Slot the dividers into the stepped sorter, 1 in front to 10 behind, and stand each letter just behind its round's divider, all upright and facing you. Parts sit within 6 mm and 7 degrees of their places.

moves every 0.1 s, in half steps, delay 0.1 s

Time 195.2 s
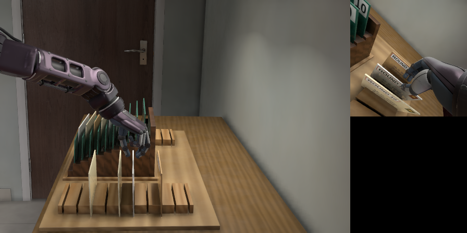C515 R475589505500600500600500510012t512527604i520552605m505552605r492534555l482533550e405523459

R498506502
R498516502
R498526502
R498528502t500505500i500496500m500495500
R498520502
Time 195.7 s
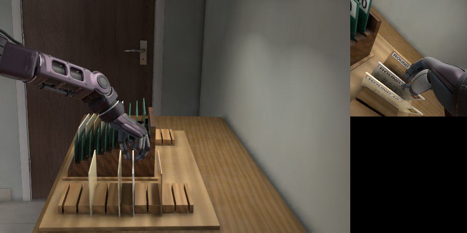C515 R475593505500600500600500510012t512527604i520552605m505552605r492534555l482533550e405525459

R498512502i500496500m500494500
R498504502t500504500i500495500m500494500
Rt500504500m500495500
Rt501500500i499495500m500499499
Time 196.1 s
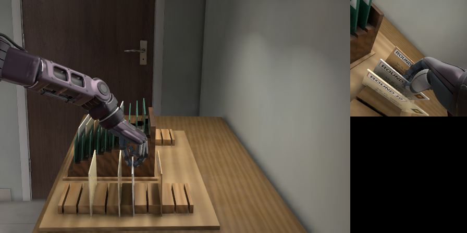C515 R475596505500600500600500510003t512531604i520548605m505546606r492534555l482533550e406526459

Rt501503498i499499499m500498498
Rt501509497i499498499m500495498r500500499l500500499
Rt501514495i499497498m499494497r500500497l500500498
R498488502i499496498m499494497l501500498
